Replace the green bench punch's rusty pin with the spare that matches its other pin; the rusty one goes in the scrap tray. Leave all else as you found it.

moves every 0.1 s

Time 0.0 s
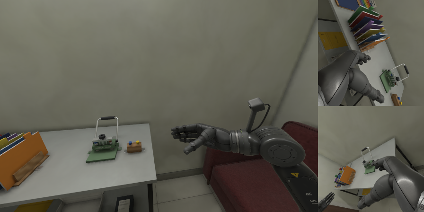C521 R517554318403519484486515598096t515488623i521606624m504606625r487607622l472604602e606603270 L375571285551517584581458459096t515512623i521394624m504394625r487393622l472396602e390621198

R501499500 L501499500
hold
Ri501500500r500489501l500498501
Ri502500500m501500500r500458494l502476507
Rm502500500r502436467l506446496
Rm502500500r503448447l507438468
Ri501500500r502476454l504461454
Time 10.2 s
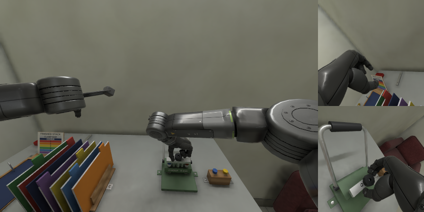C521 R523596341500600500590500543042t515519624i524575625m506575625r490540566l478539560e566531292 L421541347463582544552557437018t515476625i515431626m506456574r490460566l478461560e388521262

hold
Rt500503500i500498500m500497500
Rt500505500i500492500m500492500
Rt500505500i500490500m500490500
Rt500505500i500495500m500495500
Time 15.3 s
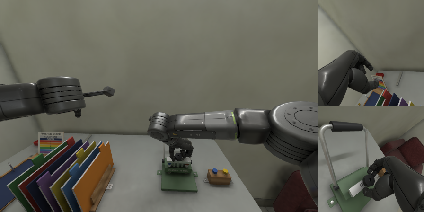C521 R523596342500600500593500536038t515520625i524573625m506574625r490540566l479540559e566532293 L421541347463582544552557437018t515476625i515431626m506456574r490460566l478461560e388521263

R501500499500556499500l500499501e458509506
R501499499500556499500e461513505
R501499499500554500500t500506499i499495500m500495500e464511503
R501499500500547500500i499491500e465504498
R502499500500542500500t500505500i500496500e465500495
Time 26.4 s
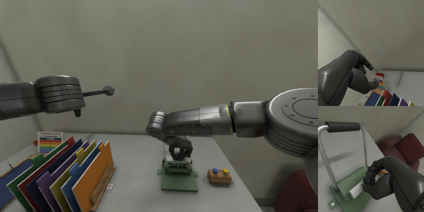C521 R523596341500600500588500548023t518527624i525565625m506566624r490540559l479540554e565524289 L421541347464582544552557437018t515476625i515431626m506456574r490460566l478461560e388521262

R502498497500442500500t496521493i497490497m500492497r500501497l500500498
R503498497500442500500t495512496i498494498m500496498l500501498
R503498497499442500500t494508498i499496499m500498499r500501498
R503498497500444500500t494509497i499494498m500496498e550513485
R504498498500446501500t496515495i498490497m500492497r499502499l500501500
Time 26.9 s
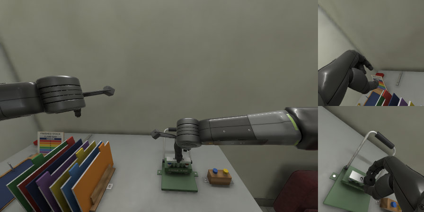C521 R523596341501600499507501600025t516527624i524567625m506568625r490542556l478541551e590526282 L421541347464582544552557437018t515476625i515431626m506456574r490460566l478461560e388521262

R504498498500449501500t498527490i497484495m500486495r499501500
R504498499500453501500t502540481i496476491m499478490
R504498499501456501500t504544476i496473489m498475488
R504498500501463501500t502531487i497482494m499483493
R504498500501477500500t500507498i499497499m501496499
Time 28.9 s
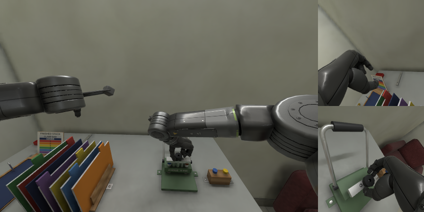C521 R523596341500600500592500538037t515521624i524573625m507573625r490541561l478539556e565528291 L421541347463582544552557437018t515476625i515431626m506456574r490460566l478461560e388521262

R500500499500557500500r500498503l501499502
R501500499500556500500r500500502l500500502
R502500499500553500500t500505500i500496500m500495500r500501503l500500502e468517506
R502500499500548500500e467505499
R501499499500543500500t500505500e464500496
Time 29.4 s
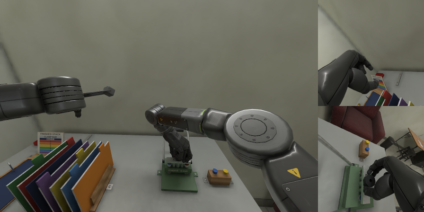C521 R523596341500600499585499447032t514523625i524570625m507569625r490540566l478539559e548536294 L421541347463582544552557437018t515476625i515431626m506456574r490460566l478461560e388521262

R501497500501531500500t501500499i500497500m500495500e472500496
R502497501501515500500t502500500i500497501
Ri500497501m499500500
R502500499i500501500m500498499
Rt502521494i499492497m499490496r500500498l501500499
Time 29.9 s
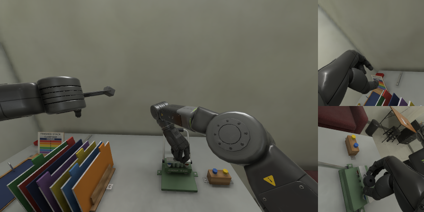C521 R523596342500600500567500426029t515523625i524567626m506567625r490540566l478539559e541536294 L421541347463582544552557437018t515476625i515431626m506456574r490460566l478461560e388521263

R500499499500495500500t504537485i498484494m499482492r500500497l501500497
R501499498500476500500t505545478i497479492m499477489e511493500
R501499497500456500500i497479492m500476488r500500497e526488499
R501498497500444501500t504546475i497477491m500474487r500500497l501501498e536488500
R501498498500442501500i497478491l501501498
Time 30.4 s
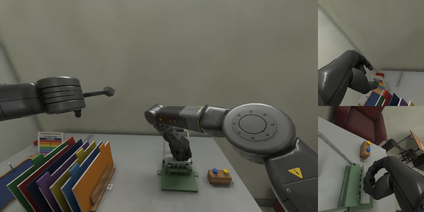C521 R523596341500600500595500467023t516527624i525564624m511566625r490540562l479539556e550532293 L421541347464582544552557437018t515476625i515431626m506456574r490460566l478461560e388521262

R501498498500442500500t503541481i496483494m494479491r500500497l501501498e535484494
R501498497500443500500t502533486i496487496m500483493l500500498
R501498496500443500500t499526491i497491497m502487495r500501497l500500498
R502498496500443500500t496517495i499494498m502491497l500500498
R502498497500443500500t495512497i499496499m501493498r500501497l500501498
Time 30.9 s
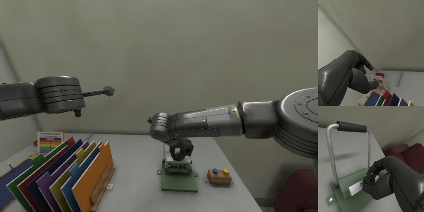C521 R523596341500600500579500562024t519527624i524566625m506565625r490541558l479540553e569524288 L421541347464582544552557437018t515476625i515431626m506456574r490460566l478461560e388521262

R502499497500442500500t494509498i499497500m501494498
R503499497500442500500i499496499r499501498l500501499
R503499497499444500500t495514496i499494498m500491496l500501499
R503499497499446500500t496518494i499491497m499488495r499502499e546518486
R503499498500449501500t497524491i498487496m499484493
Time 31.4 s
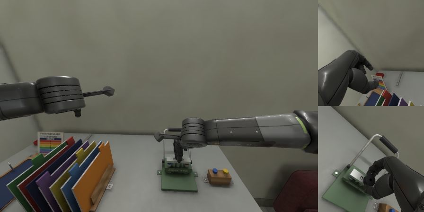C521 R523596341501600499492501600025t517527624i524567625m506567626r490542556l478542551e594529281 L421541347464582544552557437018t515476625i515431626m506456574r490460566l478461560e388521262

R504498498500453501500t498528489i498485495m499481492r500501500
R504498498500456501500t499532487i497483495m499479491
R504498499500461501500t499524491i498487496m500484493
R504498499500475501500t499508498i499496499m500494498
R504498499500489500500t500499500i500501500m501500500
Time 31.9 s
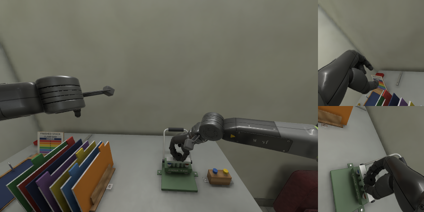C521 R523596341500600500430500572024t516528624i524567625m506568626r490543556l478542551e605539279 L421541347464582544552557437018t515476625i515431626m506456574r490460566l478461560e388521262

Rt500498500i500501500m500501500
R502499500499503500500t500497500i500501500m500501500
R502500500499517501500t500497500i500501499m500501499
R501500499500532500500t500495500i499503499m500504499r500499501l500499501
R501499498500543500500t499495500i499504500r500500503e485484504
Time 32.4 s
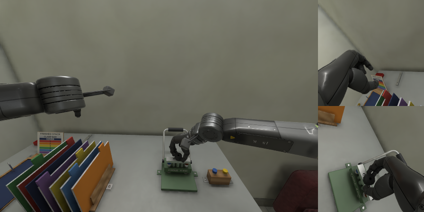C521 R523596341500600500445500583032t517524624i525572625m506572626r490543556l478542551e603536279 L421541347463582544552557437018t515476625i515431626m506456574r490460566l478461560e388521262

R500499499500549500500i499504500m500503499r500499504l501498505
R499499499500553500500m500500499r500497505l501499504
R499499499500556500500i500499500m500499500r500498506l501498504
R499499499500557500500r500500504l500499505
R499499500500557500500r500501503
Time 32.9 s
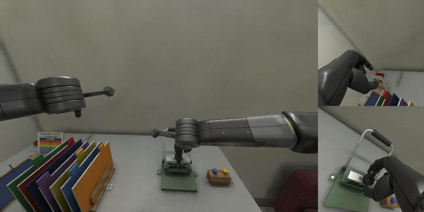C521 R523596341500600500532500595038t516521624i524574625m506574625r490540563l479539557e586529285 L421541347463582544552557437018t515476625i515431626m506456574r490460566l478461560e388521263

R499499499500558499500r500500502l500500502
R500500499499558499500l501500501e446501514
R500500499499557500500r500499501
R500499499500556500500
R500499499500556500500
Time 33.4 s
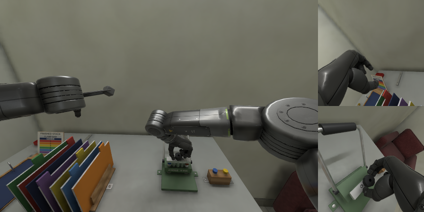C521 R523596341500600500595500532038t516521624i524573625m506574625r490540566l479539559e562530292 L421541347463582544552557437018t515476625i515431626m506456574r490460566l478461560e388521262

R501499499500557500500e463521510
R501500499500555500500t499503500i500497500m500496500e464513504
R501500499500548500500i500496500m500495500e465505500
R501499499500543500500t499503500m500495500e465501497
R501498500500533500500t500503500i500496500m500495500e470502496
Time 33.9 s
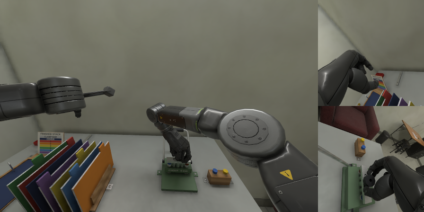C521 R523596341501600499578499437032t514522624i524570625m506569625r490540566l479539560e545536294 L421541347463582544552557437018t515476625i515431626m506456574r490460566l478461560e388521262

R501497500501517500500t501499500i500496500m500496500
R502498499500495501500i500496500
R502500498499470501500t501506499m500495498e515492499
R501500498499452500500t503528491i498489496m500487494r500501498l500501498e529491500
R500499498500444500500t505546479i497480492m499479489r500500497l501500497e536490500
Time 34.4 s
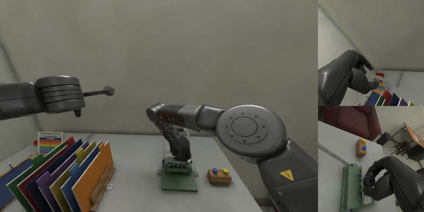C521 R524596341500600499589499455026t516524624i524565625m506565625r490540565l479539559e547533293 L421541347463582544552557437018t515476625i515431626m506456574r490460566l478461560e388521262

R500498498501442501500t505550473i497477490m499477488
R501497498501443501500t505549474i497475490m499476488r500500497l501500497
R501497498500443500500r500500497
R501497498500443500500t503545477i496476490m501479490l500500497
R501498498500443500500t501539482i497480493m501483492r500500497l500500498
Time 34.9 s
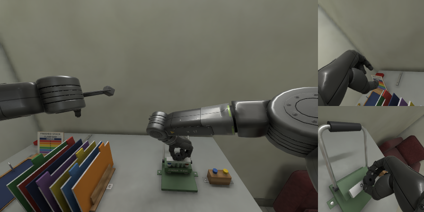C521 R523596341500600500586500551023t518527624i524566625m503563624r490540561l479539555e566524289 L421541347464582544552557437018t515476625i515431626m506456574r490460566l478461560e388521262

R502498498500444501500t499532488i498484495m502486495l500500498
R502498497500444501500t497524492i500487496m504491496r500501497l500501498
R502498498500443501500t496519494i499490497m503492497e552508485
R502498498500445500500t495514496i499492498m502494497
R502498498500447500500t496511497i499493498m501494498r500501499l500501499
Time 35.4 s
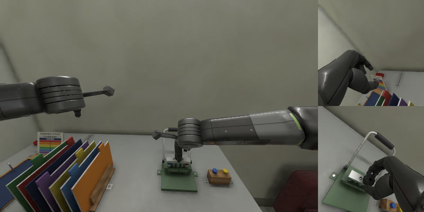C521 R523596341501600500504500600024t515527624i524568625m506566625r490541557l479540552e591526281 L421541347463582544552557437018t515476625i515431626m506456574r490460566l478461560e388521262

R502499498500450501500i498490497m500492497
R502499498499454501500t500518495i498486496m500488496r499501499l500501499
R502499498499458501500t503528489i497480493m499482492r499501499
R501498498499465501500t502519494i498487496m500488495r500501500
R501498498500481501500t501502499i499498499m500498499r501500500
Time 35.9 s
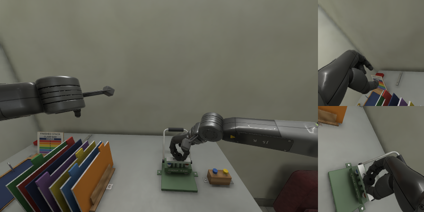C521 R523596341501600500433500574023t513529623i525568625m505566625r490542556l478541551e604537278 L421541347463582544552557437018t515476625i515431626m506456574r490460566l478461560e388521262

Rt500498500i500501500m501501500
R501499498499500501500t500497500i500502500m500502500
Rt500497500i500502500m500502500
Rt500497500i500502500m500502500
Rt501496501i499503500m500504500r499499502l500499501
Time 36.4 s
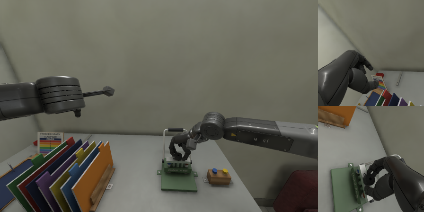C521 R524595341500600501429500571031t513525623i525572625m506571626r491542557l478541551e605539279 L421541347463582544552557437018t515476625i515431626m506456574r490460566l478461560e388521262

Rt501496501m501504499r499499504l500498505
Rt501496501i499501500l500499504
Rm500501500r500499506
Rt501499500m500499500l501500502
Rr500500504
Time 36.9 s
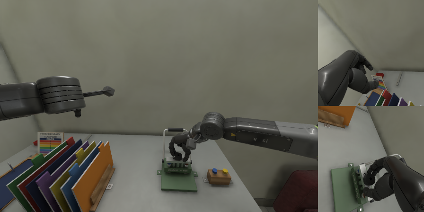C521 R524596341500600500429500571038t514521624i524574626m506574625r490540563l478540555e604539279 L421541347463582544552557437018t515476625i515431626m506456574r490460566l478461560e388521262

Rr500500502
Rr500500502l500500502
hold
R500499499500501500500l500500502
R500499499500513500500
R500499499500528500500l500500501
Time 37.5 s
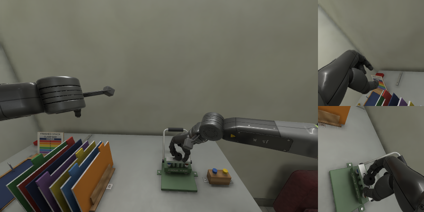C521 R524596341500600500434500575038t515521624i524574626m506573625r490540566l479539559e604538279 L421541347463582544552557437018t515476625i515431626m506456574r490460566l478461560e388521262

R499499498500539500500e484481503
R499499499500545500500
R499499499500548500500
R500499500500553500500
R499499499500556499500
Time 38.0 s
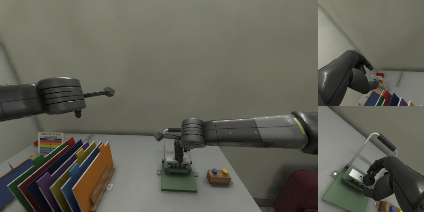C521 R523596342500600500516500599038t515521624i524574626m506573625r490540566l478539559e592529283 L421542347463582544552557437018t515476625i515431626m506456574r490460566l478461560e388521263

R499499499500557499500
R499499499500557499500
R500499499500557500500e449501514
R500500499500557500500
R500500499500557500500
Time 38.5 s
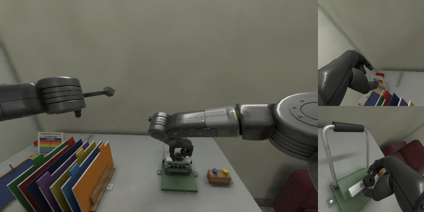C521 R523596342500600500592500540038t515521624i524574626m506573625r490540566l478539559e567527290 L421541347463582544552557437018t515476625i515431626m506456574r490460566l478461560e388521263

R500499499499557500500
R501499499499557500500
R501500499500557500500t500501500i500498500m500499500e467521507
R502500499500551500500t500504500i500495500m500495500e467513504
R502499500500544500500i500495500e467504498
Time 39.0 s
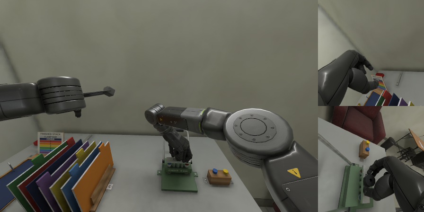C521 R523596341500600499590499455035t515522624i524572626m506572625r490540566l478539559e549536294 L421541347463582544552557437018t515476625i515431626m506456574r490460566l478461560e388521262

R501499500500538500500t500504500i500494500m500495500e467502495
R500497500501525500500t500499500i500495500m500495500
R500497499501507500500t502517496i499492498m500493498r500500499
R502500498500482501500t504535487i498483494m499483493r500500497l501500498e508494500
R501500498499460501500t507548475i497476490m499477488e521489499
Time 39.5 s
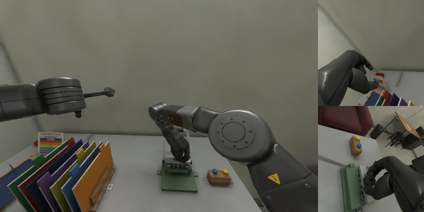C521 R523596342500600500579500439024t515527624i524566625m506566625r490540564l479539558e542535293 L421542347463582544552557437018t515476625i515431626m506456574r490460566l478461560e388521262

R501499498500446500500i497476490r500500497l501501497e533487499
R501498499501443500500t506548474i496474490m499477489r500500497e534486498
R502498499501443501500t506544478i495476491m498478490r500500497l500500498
R502498499500443500500t505539482i495480493m497481492r500500497l500500498
R501499499500443500500t506533487i495485495m496484494r500500497l500500498
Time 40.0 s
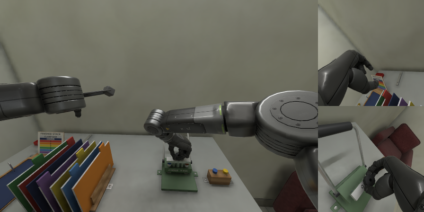C521 R523596342500600500594500533024t514527624i525565625m507566625r490540560l479540555e560526291 L421541347463582544552557437018t515476625i515431626m506456574r490460566l478461560e388521263

R501499498500444500500t505525491i496488496m497488495l500501498
R502499498500443500500t504517495i498492497m500493497r500501497l500501498
R502499498500443500500t501511497i499494498m501496498l500501498e549497486
R502499498500443500500t499510498m501497499l500501498
R501499498500444500500t498513497i499491498m500495498r500501499
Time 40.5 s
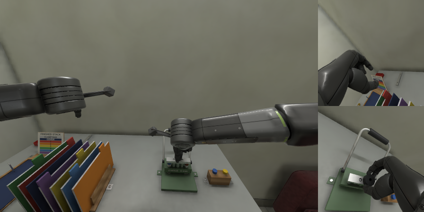C521 R523596341501600500523500597026t517527624i524568625m506567625r490541557l478542552e583523284 L421542347463582544552557437018t515476625i515431626m506456574r490460566l478461560e388521263

R501499498500446500500t499522493i498486496m500490496r499502500
R502499498499448501500t501534486i497480493m499483493
R502499499499453501500t503537484i497478492m499481492r499501500e532521491
R502498499500456501500t503536484i497477492m499480491r500501499
R502498499500460501500t502530488i497480494m500484493
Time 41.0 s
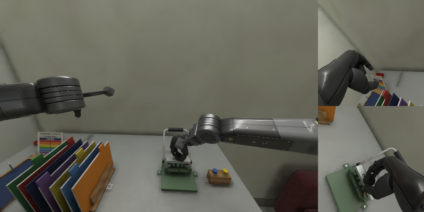C521 R523596341501600501442500581023t516529624i525568625m505566625r490543556l478542551e602533278 L421541347463582544552557437018t515476625i515431626m506456574r490460566l478461560e388521262

R502498499500473501500t501513496i498492498m500493498
R501498499499487501500t500499500i499501500m500501500r500500501
Rt500499500i500501500m500501500
R501499499499502500500t499498500i500501500m500502500
R501499499499515500500t500498500i500501500m500502500
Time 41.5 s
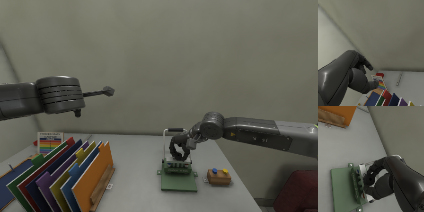C521 R523596341500600500430500571029t516526624i524571626m505570626r490543557l478542551e604538279 L421541347463582544552557437018t515476625i515431626m506456574r490460566l478461560e388521262

R500500499499530500500t500495500i500504500m500504500r500499500l500500501e489484501
R500500498500540500500t500495500i500504499m501504499r500498503l500499501e485483503
R500500498500545500500t499496500i500503499r500499503l501498505
R499499499500549500500i500500499m501501500r500497504l500499503
R499499500500552500500i500499500r500499506l501499505
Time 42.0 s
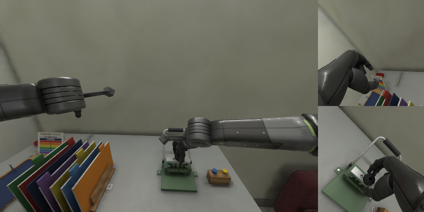C521 R523596341500600499496501600038t515521624i524574625m506574625r490540561l478540555e596530281 L421542347463582544552557437018t515476625i515431626m506456574r490460566l478461560e388521263

R499499500500555500500l500499504
R500499500500557500500l501499504
R500499499500558499500r500500502l500500502e445493515
R500499499500558499500t500499500r500500501
R499499499500558499500
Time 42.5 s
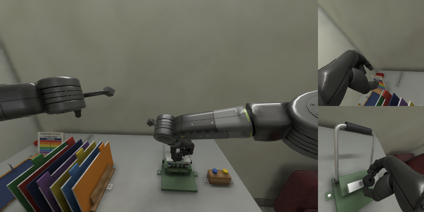C521 R523596342500600500582500558038t515521624i524573625m506573625r490540566l478539559e571525289 L421542347463582544552557437018t515476625i515431626m506456574r490460566l478461560e388521263

R500499499500558500500
R500500499499557500500
R501499499500557500500
R501500499500555500500t500501500i500499500m500498500e468522508
R501500499500551500500t500504500i500496500m500495500e468514503
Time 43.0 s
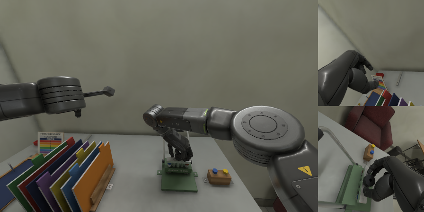C521 R523596341501600500596499472038t515520624i524573625m506573625r490540566l478539559e552534294 L421541347463582544552557437018t515476625i515431626m506456574r490460566l478461560e388521262

R501499500500545500500m500495500e467506498
R501498500500539500500t500504500i500496500m500495500e467502495
R501497500501524500500t500503500i500496500m500495499
R501498499501507501500t500498500i500496500
R502499498500482501500t501506499i499497499m500495498e508493499 Le500500502
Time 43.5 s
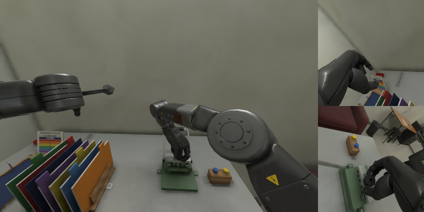C521 R523595341500600500570500428029t515524624i524567625m506568626r490540566l478539559e541535293 L421540346463582544552557437018t515476625i515431626m506456574r490460566l478461560e388520262

R502500498499459501500t503527491i498488496m499486494r500501498l501500498e520488499
R500499499500446500500t505545479i497479492m499479489r500500497e533489499
R500498499501443500500t506549473i497476490m499476487l501500497
R501498499501444500500i497475490m499475488r500500497
R501498498500443500500t506548474i496474490r500500497l500500498
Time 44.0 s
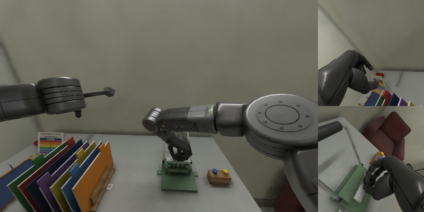C521 R523596342500600500599500514022t516528623i526566625m503563624r490540562l479540556e555528291 L421542347463582544552557437018t515476625i515431626m506456574r490460566l478461560e388521263

R501498498500443500500t505545477i496475491m503480491l500500498
R501498499500443500500t504539482i495480493m502482492r500500497l500501498
R501498499500444500500t502532487i497483495m501485494l500501498
R501498499500444501500t501525491i496488496m499488495r500501497l500501498
R501499498499444501500t500517495i498491497m500492497r500501497l500501498
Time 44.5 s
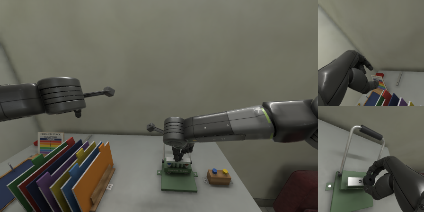C521 R523596342500600500552500586023t516527624i524567625m506564625r490540559l479541553e577522285 L421542347463582544552557437018t515476625i515431626m506456574r490460566l478461560e388521263

R501499498500443500500t498508498i499495499m501496499l500501498
R501499498500446500500t498506499i499496499m501497499r500501498l500501498e546515486
R501499498500449501500t498510498i499493499m500495499
R501499498499452501500t500517495i498489497m500491497r499502499
R501499498499456501500t502527490i497483495m500485494r499501500
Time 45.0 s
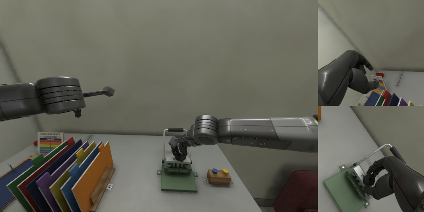C521 R523595341501600500455500589024t514528624i524568626m506566626r490542556l478542551e599531279 L421541347463582544552557437018t515476625i515431626m506456574r490460566l478461560e387521263

R501499498500460500500t503528489i497482494m500484493
R501499498500472501500t503527490r500501500
R501499498499487501500
Rt502525491m500485494
Rt502523492i498484495m500486494
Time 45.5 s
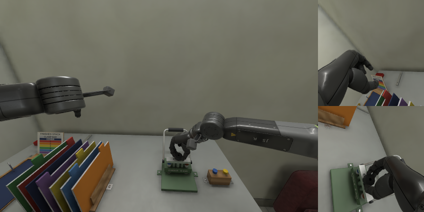C521 R523595341500600501428499570023t514528624i524568625m506566625r490543556l478542551e604538278 L421541347463582544552557437018t515476625i515431626m506456574r490460566l478461560e388521262

Rt502520493i498486495m500488495
Rt501513497i499491498m500493498
R501499498499503500500t500502500i499499500m500499500
Rt500499500i500501500m500501500
R501500498499501500500t500499500i499501500m500501500
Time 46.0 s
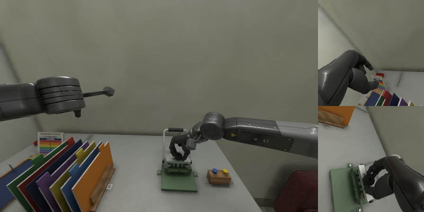C521 R524595341500600501430499571027t514527624i524570626m506568626r490543556l478542551e604538278 L421541347463582544552557437018t515476625i515431626m506456574r490460566l478461560e387521263

R501501498498505500500t500498499i500501499m500501499
R500501498499520500500t500497500i500502500m500501500
R500500498499534499500t500494500i500505500m500505499r500498502l500499502e486482502
R499499498500543499500t501495501i499505500m500505500r500497504l500499503
R499499499500547500500i499502500m500505499r500498507l501498506
